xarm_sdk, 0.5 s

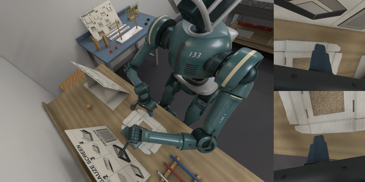R 352 7 97, 5 34 -94, 18 -93 -32, 0. L 549 38 98, 18 -32 -93, 7 -94 33, 0. Base. Camera 526 289 846, -24 -53 -81, -78 60 -16
right.set_servo_cartesian([351.8, 6.8, 97.1, -161.0, -6.0, 8.7])
right.set_gripper_position(0)
left.set_servo_cartesian([549.2, 37.6, 97.7, 160.3, -8.6, 7.6])
left.set_gripper_position(0)
base.move(0.0, 0.0, 0.0)

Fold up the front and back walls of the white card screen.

right.set_servo_cartesian([322.1, 7.0, 27.9, -178.0, 2.8, 4.5])
left.set_servo_cartesian([555.8, 33.1, 29.6, 177.6, -4.8, 4.2])
left.set_gripper_position(2)
